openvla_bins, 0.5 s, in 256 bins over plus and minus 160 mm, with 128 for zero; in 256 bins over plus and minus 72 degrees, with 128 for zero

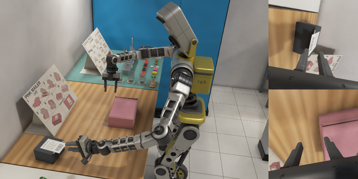R -159 6 1823, -7 96 27, 100 9 -5, 56. L -337 295 1410, -92 6 39, -24 -87 -43, 24. Base. Camera 1099, 3 -85 -52

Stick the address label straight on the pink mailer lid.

128 128 128 128 128 128 129 102 135 142 130 125 133 57 128 128 128
